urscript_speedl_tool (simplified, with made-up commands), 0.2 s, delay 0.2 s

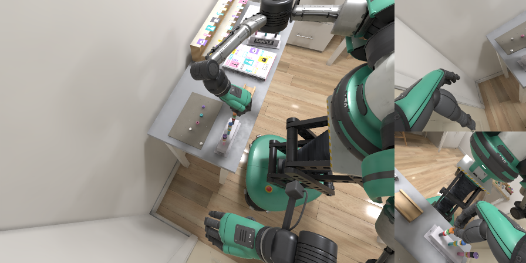R 88 562 324, 0 100 -1, 98 0 -21, 3, tips 14 38 125, 23 53 125, 6 57 125, -11 43 56, -22 42 51. L 42 521 -38, 0 100 0, 98 0 -22, 96, tips 15 12 123, 21 -106 124, 4 -106 125, -13 -107 122, -28 -104 102. Base. Camera 1537, -9 92 39, 100 10 0

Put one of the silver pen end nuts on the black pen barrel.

right: speedl(in_tool([0.005, -0.016, 0.009, 0.00, 0.00, 0.00]), a=5)
right: rq_move(255)
right: set_thumb([0.000, 0.000, 0.000])
right: set_index([0.000, 0.000, 0.000])
right: set_middle([0.000, 0.000, 0.000])
right: set_ring([0.000, 0.000, 0.000])
right: set_little([0.000, 0.000, 0.000])
left: speedl(in_tool([0.000, 0.000, 0.000, 0.00, 0.00, 0.00]), a=5)
left: rq_move(0)
left: set_thumb([0.000, 0.000, 0.000])
left: set_index([0.000, 0.000, 0.000])
left: set_middle([0.000, 0.000, 0.000])
left: set_ring([0.000, 0.000, 0.000])
left: set_little([0.000, 0.000, 0.000])
set_base([0.000, 0.000, 0.00])
